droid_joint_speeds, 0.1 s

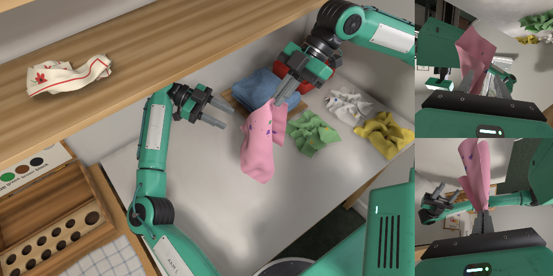R joints 119 46 -76 104 138 -75 -22, 457 -80 430, -3 71 -71, -100 -4 0, 3. L joints 82 10 -56 57 146 -112 -72, 578 -13 289, -82 -52 -26, 54 -84 -1, 49. Torso joints 474. Base. Camera 134 279 938, 52 -26 -81, -53 -84 -7

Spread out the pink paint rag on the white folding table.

[0.00, 0.00, 0.00, 0.00, 0.00, 0.00, 0.00, 1.00, 0.00, 0.00, 0.00, 0.00, 0.00, 0.00, 0.00, 0.56, 0.000, 0.000, 0.000, 0.00]
